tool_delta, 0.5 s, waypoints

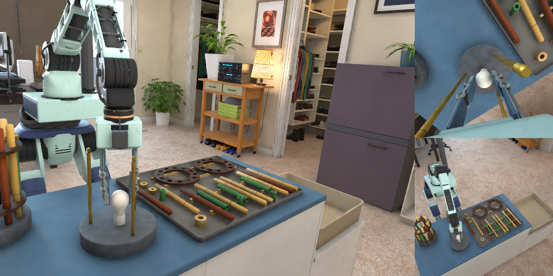R -185 321 648, 0 100 0, 95 0 32, 43. Base. Camera 1131, 2 25 97, 100 -7 0

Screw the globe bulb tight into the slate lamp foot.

R497500499499499628494 B500500500
